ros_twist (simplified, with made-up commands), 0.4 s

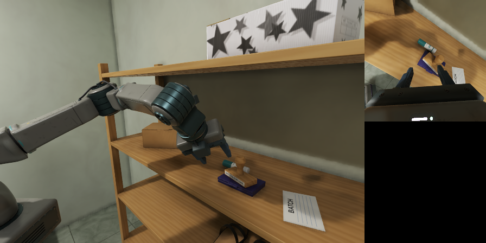R 160 -626 107, 54 -42 -73, -22 -91 36, 63. Camera -342 -581 321, 97 8 -22, 7 -100 -4

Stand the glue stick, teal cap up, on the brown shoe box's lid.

twist: {linear: {x: 0.096, y: 0.016, z: -0.067}, angular: {x: -0.28, y: 0.49, z: 0.38}}
gripper: {position: 0.063}
